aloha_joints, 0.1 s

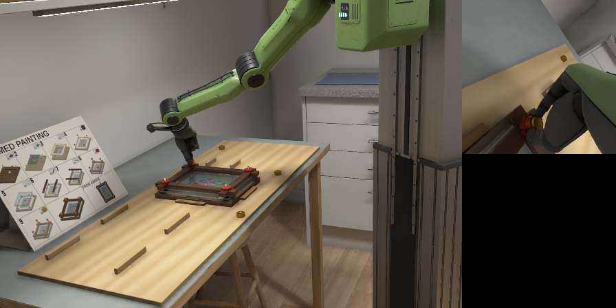R joints 22 37 41 -87 99, 341 -588 80, -16 10 -98, -55 -83 0, 9, tips 14 30 124, 15 63 125, 7 45 63, -10 42 56. Torso joints 887. Base. Camera 997 1064 648, -42 -86 -30, -88 46 -7
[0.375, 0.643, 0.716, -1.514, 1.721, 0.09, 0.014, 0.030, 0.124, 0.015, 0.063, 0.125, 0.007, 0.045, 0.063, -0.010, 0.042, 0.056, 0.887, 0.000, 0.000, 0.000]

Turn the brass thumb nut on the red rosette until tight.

[0.487, 0.637, 0.541, -1.522, 1.856, 0.00, 0.017, 0.045, 0.119, 0.018, 0.045, 0.119, 0.007, 0.044, 0.064, -0.010, 0.041, 0.057, 0.887, 0.000, 0.000, 0.000]
